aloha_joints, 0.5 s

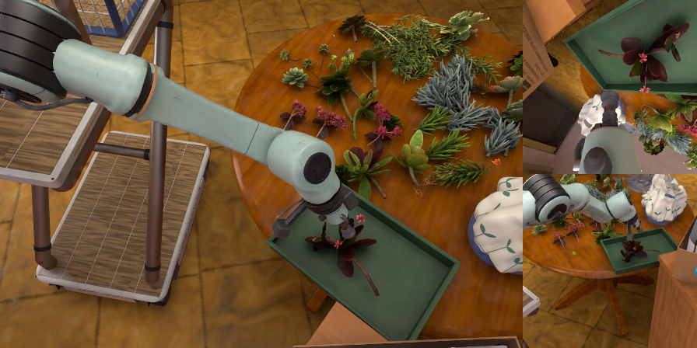R joints -75 71 26 67 -74 26 3, 347 775 918, 14 53 -84, -64 -60 -48, 40. Camera 658 665 1564, -53 -9 -84, -17 98 0
[-1.309, 1.234, 0.460, 1.167, -1.298, 0.461, 0.060, 1.00]

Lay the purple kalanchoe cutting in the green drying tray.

done
